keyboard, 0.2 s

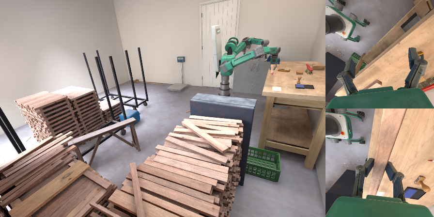R 1265 566 1962, -1 100 0, 85 1 -52, 30. L 1325 515 2299, 0 100 0, 91 0 41, 116. Base. Camera 1568, -5 43 90, 99 11 0

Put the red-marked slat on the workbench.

R> d21 f30 s13 x29
